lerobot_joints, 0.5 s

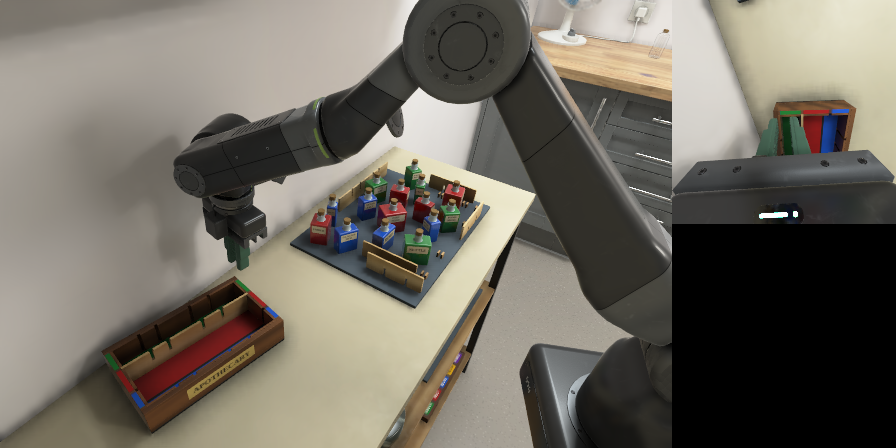R joints 9 55 62 -1 61 115, 674 -170 113, 4 -2 -100, -83 56 -5, 16. Torso joints 470. Base. Camera 432 375 638, 10 -79 -61, -99 -16 4
{"j1.pos": 9.2, "j2.pos": 54.5, "j3.pos": 61.8, "j4.pos": -1.2, "j5.pos": 61.3, "j6.pos": 115.3, "grip.pos": 14, "t1.pos": 469.6, "forward.pos": 0.0, "left.pos": 0.0, "turn_left.pos": 0.0}

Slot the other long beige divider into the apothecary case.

{"j1.pos": 20.1, "j2.pos": 51.3, "j3.pos": 66.2, "j4.pos": -1.6, "j5.pos": 56.6, "j6.pos": 102.0, "grip.pos": 14, "t1.pos": 469.6, "forward.pos": 0.0, "left.pos": 0.2, "turn_left.pos": 0.0}
